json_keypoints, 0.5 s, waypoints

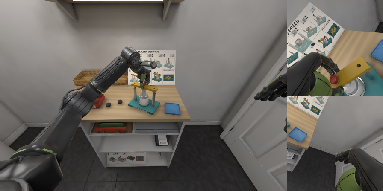R 390 -233 303, 0 0 -100, 100 0 0, 96, tips 15 -12 123, 21 106 124, 4 106 125, -13 107 122, -28 104 102. L 626 188 163, -1 1 -100, -98 18 1, 29, tips 14 -24 124, 24 -68 125, 6 -68 125, -10 -43 56, -22 -41 51. Camera 106 26 494, 76 24 -60, 30 -95 0
{"right": {"points": [390.1, -233.1, 423.0, 332.1, -232.8, 302.9, 448.1, -232.7, 303.0], "thumb": [15.0, -12.0, 123.1], "index": [21.1, 105.6, 124.2], "middle": [4.0, 106.2, 125.3], "ring": [-12.5, 106.7, 121.6], "little": [-28.1, 104.4, 102.2]}, "left": {"points": [626.6, 186.7, 283.4, 601.7, 192.4, 163.7, 649.7, 183.7, 163.2], "thumb": [14.5, -24.0, 124.0], "index": [23.7, -67.7, 125.3], "middle": [6.4, -68.0, 125.1], "ring": [-10.1, -43.3, 55.7], "little": [-21.8, -41.5, 51.2]}}

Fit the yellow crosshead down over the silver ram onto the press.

{"right": {"points": [390.6, -232.4, 423.0, 332.1, -232.6, 303.2, 448.1, -232.7, 302.7]}, "left": {"points": [625.1, 187.3, 282.4, 607.4, 191.7, 162.6, 641.1, 185.6, 162.3], "thumb": [16.6, -42.4, 119.5], "index": [22.4, -57.2, 122.5], "middle": [6.0, -58.3, 121.8], "ring": [-10.2, -43.6, 55.5], "little": [-21.1, -40.6, 51.9]}}
